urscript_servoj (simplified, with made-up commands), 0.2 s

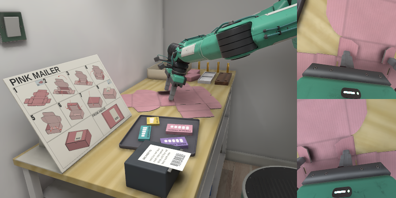R joints 64 21 -78 71 58 -72 35, 725 -91 32, 24 7 -97, 28 -96 0, 0. L joints 74 18 -96 78 61 -73 83, 680 62 32, 26 6 -96, 27 -96 1, 0. Torso joints 682. Base. Camera 545 1101 407, 22 -91 -34, -97 -22 -4
right: servoj([1.1228, 0.3589, -1.3613, 1.2426, 1.0154, -1.2616, 0.6059])
right: rq_move(255)
left: servoj([1.2857, 0.3204, -1.6818, 1.3680, 1.0621, -1.2696, 1.4438])
left: rq_move(255)
set_torso([0.682])
set_base([0.000, 0.000, 0.0000])

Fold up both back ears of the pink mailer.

right: servoj([1.1389, 0.3844, -1.3471, 1.2634, 1.0320, -1.2824, 0.5914])
left: servoj([1.3034, 0.3563, -1.6699, 1.4175, 1.0703, -1.2918, 1.4451])
set_base([0.000, 0.000, 0.0001])
